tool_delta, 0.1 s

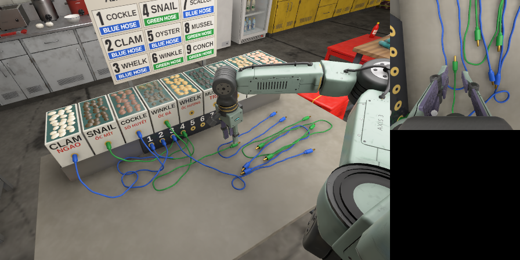R 105 543 566, 15 98 9, 50 0 -86, 29. Base. Camera 608, -4 67 75, 100 6 0

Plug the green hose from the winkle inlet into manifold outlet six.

R498501508500500500493 B500500500
